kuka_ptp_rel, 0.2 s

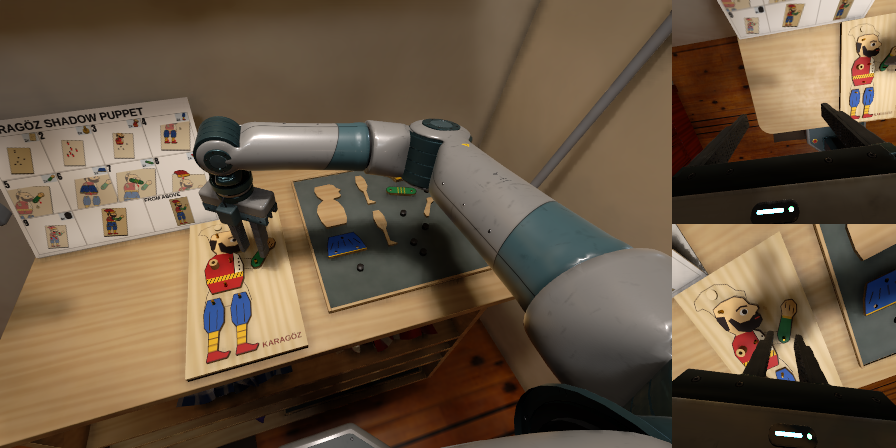R joints 76 11 -82 95 77 -96 117, 565 39 64, 0 0 -100, -57 -82 0, 36. L joints 104 64 -83 107 -78 107 -135, 529 410 295, 0 0 -100, 0 -100 0, 128. Torso joints 629. Base. Head -16 49. Camera 131 -19 602, 63 -18 -75, -28 -96 0

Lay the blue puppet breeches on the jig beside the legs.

R: PTP_REL {A1 0.10, A2 0.65, A3 -0.01, A4 0.64, A5 0.23, A6 -0.06, A7 -1.96}
R: GRIP(65.4)
